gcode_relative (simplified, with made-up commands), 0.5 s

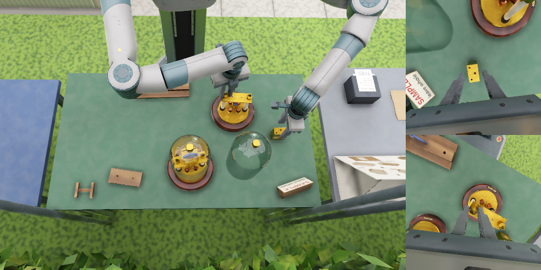R 472 111 169, 0 0 -100, -17 98 0, 25. L 619 330 93, 1 0 -100, -99 13 -1, 52. Base. Camera 987 -85 1189, -33 8 -94, 14 99 3

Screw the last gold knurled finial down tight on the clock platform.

T1 G91 G1 X0.3 Y-0.2 Z-0.2 A-0.2 B0.1 C59.8 S25.1
